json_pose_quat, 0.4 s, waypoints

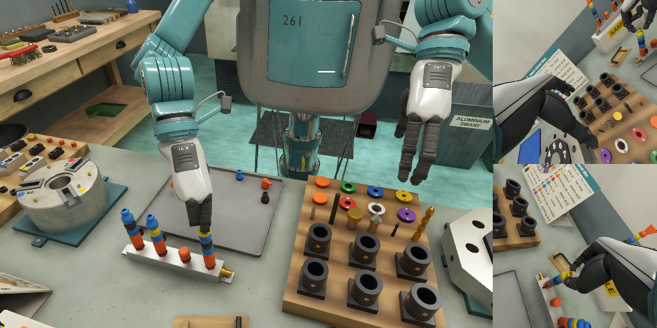R 567 -100 164, 0 0 -100, 87 50 0, 8, tips 15 31 124, 16 62 125, 7 44 63. L 417 193 248, 0 0 -100, -100 0 0, 96, tips 15 12 123, 21 -106 124, 4 -106 125. Base. Camera 844 64 533, -74 -23 -63, -28 96 -2
{"right": {"position": [0.567, -0.100, 0.164], "rotation": [0.000, -0.499, -0.866, 0.000], "gripper": 0.008, "thumb": [0.015, 0.031, 0.124], "index": [0.016, 0.062, 0.125], "middle": [0.007, 0.044, 0.063]}, "left": {"position": [0.417, 0.193, 0.248], "rotation": [0.000, -0.707, 0.707, 0.000], "gripper": 0.096, "thumb": [0.015, 0.012, 0.123], "index": [0.021, -0.106, 0.124], "middle": [0.004, -0.106, 0.125]}, "base": [0.000, 0.000, 0.000]}

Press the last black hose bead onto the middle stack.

{"right": {"position": [0.497, -0.083, 0.163], "gripper": 0.019, "thumb": [0.015, 0.024, 0.125], "index": [0.015, 0.070, 0.125], "middle": [0.007, 0.044, 0.072]}}
